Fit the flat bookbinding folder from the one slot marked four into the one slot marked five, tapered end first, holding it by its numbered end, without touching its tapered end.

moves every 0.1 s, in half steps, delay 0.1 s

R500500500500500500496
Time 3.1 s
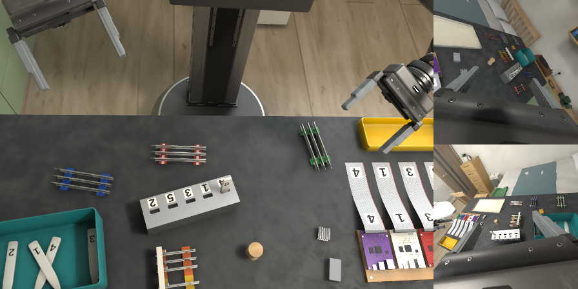C563 R464620336547544424413513453110e380615410 L589658339431542441427458554110e677662409

R512512498504500503500
R533530497507502505492
R558554495513504510500
R576572492518504513493e560452408
R589582490520504513500e574432407
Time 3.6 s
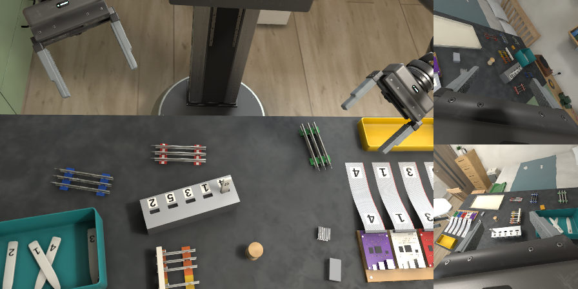C563 R471627336544551426411512455092e384613402 L588658339432542441427458554110e677662409

R589586490522506516494e588418409
R588588494522506516500e602416411
R584588493522506516493e614430411
R584588493520504513500e621446416
R584590493520504515493e629462418
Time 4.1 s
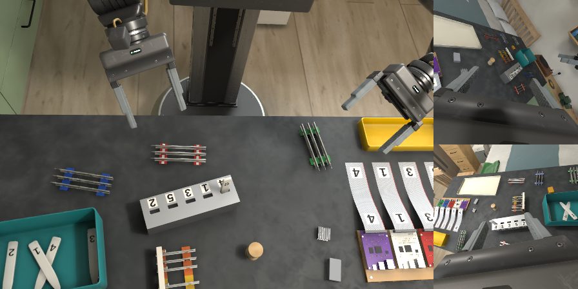C563 R492648333534568435408508461078e405596380 L589658339432542441427458554110e677663409

R582590493520506515500e635480421
R582590493520506515494e634504425
R584590495520506513500e630516434
R582592495520504513496e630512448
R574584496518504511500e618514462
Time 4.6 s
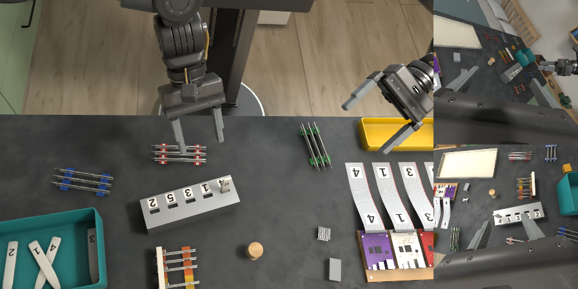C563 R512670332522581446406503466061e437592362 L589658339432542441427458554110e677663409

R561570496515504510500
R545552499511502508500
R527532498
R512514500504500501500
hold
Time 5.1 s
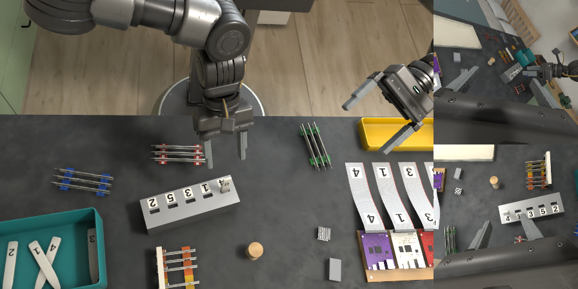C563 R524684331515588454405500468061e459597355 L589658339431542441427458554110e677663409

hold
R500500500
hold
R501506496500500500492
R505530485
R511558471500500500485
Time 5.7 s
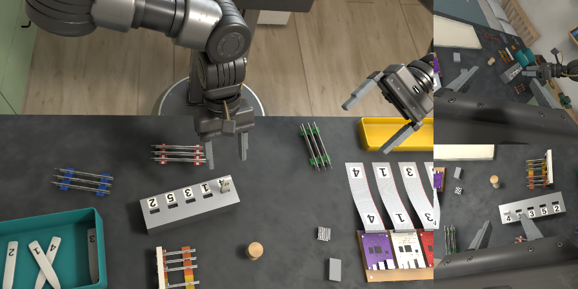C563 R524684330515588455405500468060e459598355 L589658339431542441427458554110e677663409

R514578462
R515580460500500500497
R511564467
R508544477498500500500
R504522488
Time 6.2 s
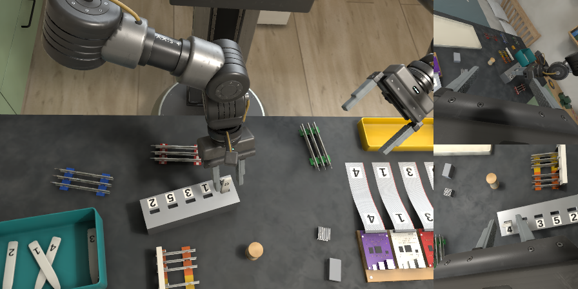C563 R527700322515588455405500468042e462612351 L589658339431542441427458554110e677663409

hold
hold
R498500500500500500460
R498500500500500500460
R500500500500500500462
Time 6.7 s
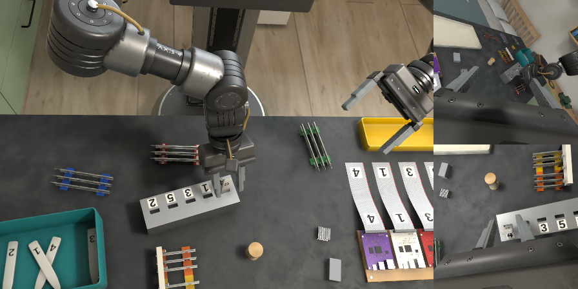C563 R528703321515588455405500468038e463615350 L589658339431542441427458554110e677663409

hold
hold
hold
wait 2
R500482502e502482502
R500462502e499466506
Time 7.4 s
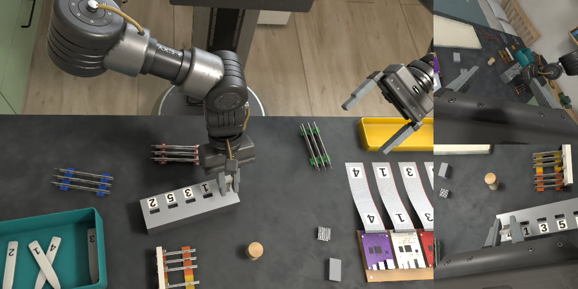C563 R528703321515588455405500468019e463615350 L589658339431542441427458554110e677663409

R500434500e494444511
R498418500
R496418499
R485436495
R458460485
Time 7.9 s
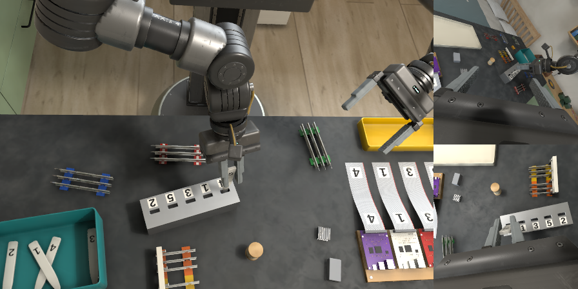C563 R527687321515588455405500468019e461603353 L589658339431542441427458554110e677663409

R427476474
R408492469
R404500468
R406510470
R411516471e420516521
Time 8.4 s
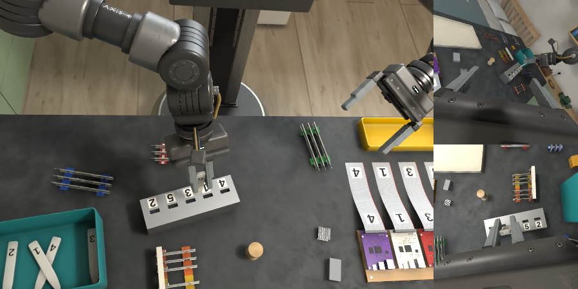C563 R509683315515588455405500468019e445601356 L588658339431542441427458554110e677663409

R436522480
R461522488
R485516495
hold
hold
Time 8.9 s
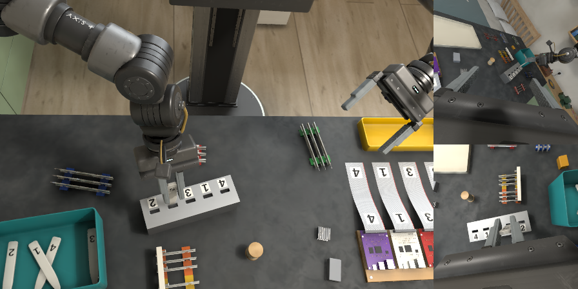C563 R498688311515588455405500468019e432605359 L589658339431542441427458554110e677663409

hold
hold
R500512500
R502524500
R500538500
R500544500
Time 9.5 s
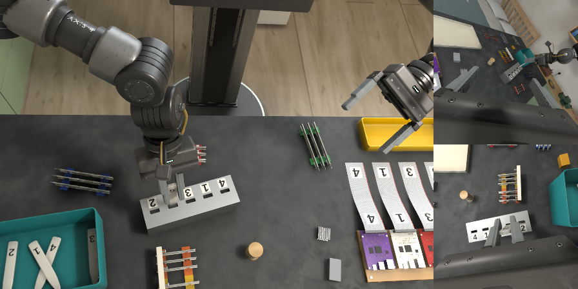C563 R498690311515588455405500468019e432607359 L589658339431542441427458554110e677663409

R500552500
R500554500
R500544500
R500530500
R500514502
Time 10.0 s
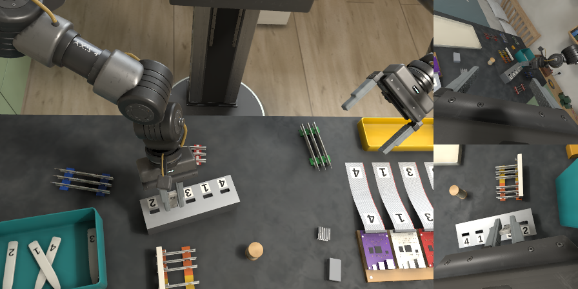C563 R498701311515588455405500468019e433615357 L589658339431542441427458554110e677663409

R500506502
hold
hold
R500500500500500500531
hold
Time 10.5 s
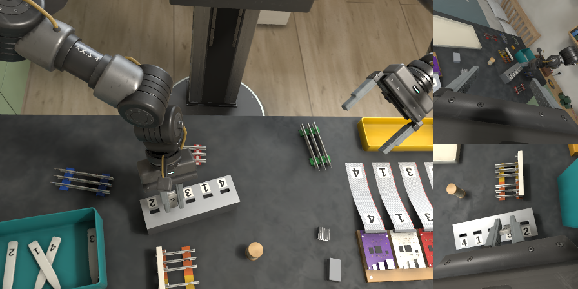C563 R498703311515588454405500468019e433616356 L589658339431542441427458554110e677663409

hold
hold
R500496502500500500520
R496474513
R492448527500500500526e484458514
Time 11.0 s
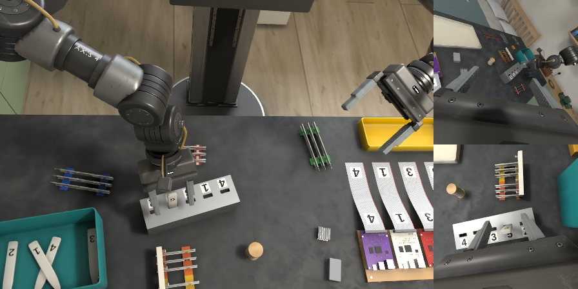C563 R498703311515588455405500468070e433616356 L589658339431542441427458554110e677663409

R485420540e480436521
R482406548500500500526e477424529
R484406550
R485420542
R492450527
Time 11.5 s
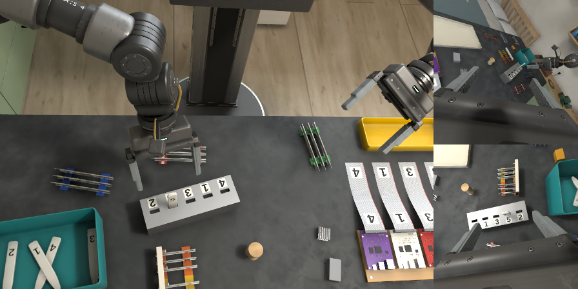C563 R494683321516587454405500468110e428602362 L589658339431542441427458554110e677663409

hold
hold
hold
hold
hold
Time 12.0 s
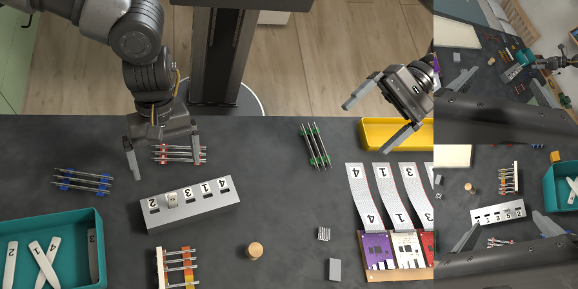C563 R494679323515588454405500468110e426598364 L589658339431542441427458554110e677663409

hold
hold
hold
hold
hold
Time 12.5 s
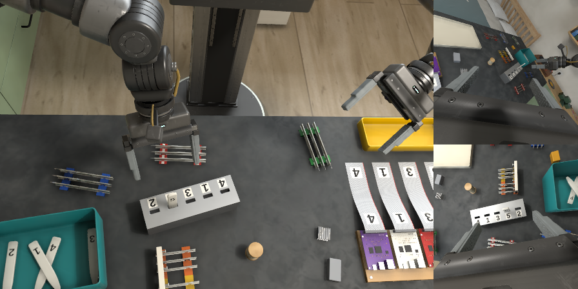C563 R494679323515588455405500468110e426598364 L589658339431542441427458554110e677663409

hold
hold
hold
hold
hold
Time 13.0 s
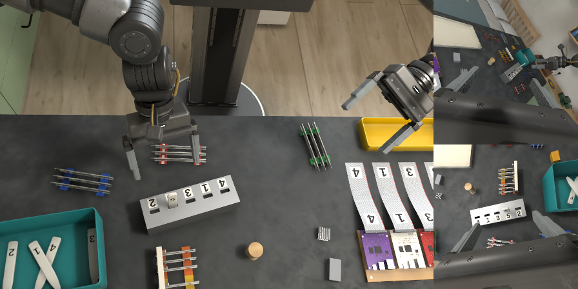C563 R494679323515588454405500468110e426598364 L589658339431542441427458554110e677663409

done
